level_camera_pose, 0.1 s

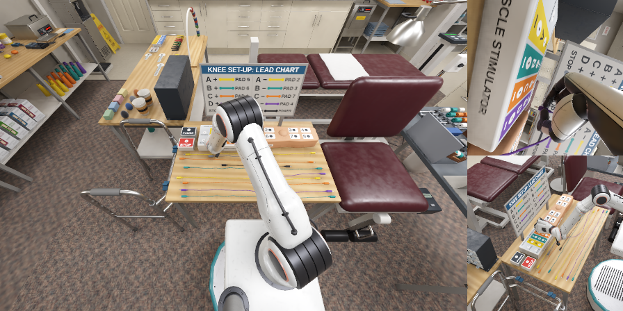R 43 745 756, 81 35 47, -50 -1 87, 0, tips 25 54 155, 26 80 157, 9 64 88, -14 61 79, -31 60 72. Base. Head 0 54. Camera 864, 0 81 58, 100 0 0
R511686439581535547450499587000t500500500i500500500m500500500r500500500l500500500 B500500500 E500500

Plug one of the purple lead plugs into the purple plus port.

R512689439580537548450496587001t501509495i501492496r499500500l501499501
